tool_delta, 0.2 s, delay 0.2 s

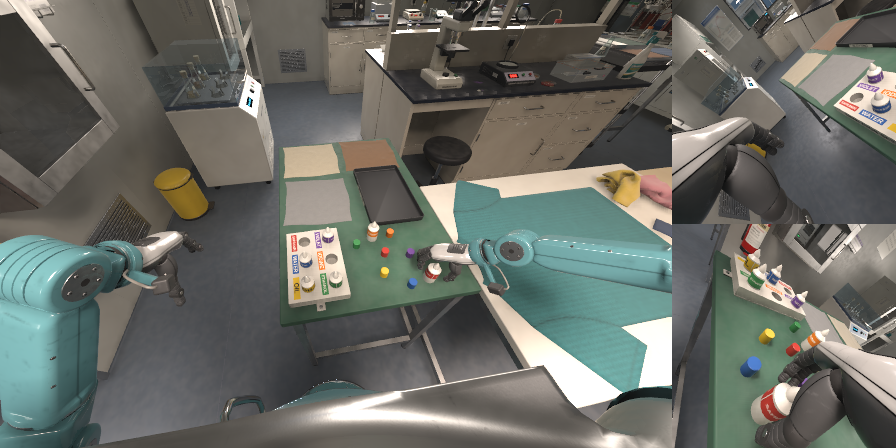R 282 580 310, 0 100 0, -81 0 58, 58, tips 15 10 125, 22 83 126, 4 83 126. L -298 408 217, 0 100 0, 14 0 -99, 96, tips 15 12 123, 21 -106 124, 4 -106 125. Base. Head -8 50. Camera 1428, 0 77 64, 100 0 0

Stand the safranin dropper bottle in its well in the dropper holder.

R500500501500500500491t500505500i500496500m500495500 L500500500 E499500
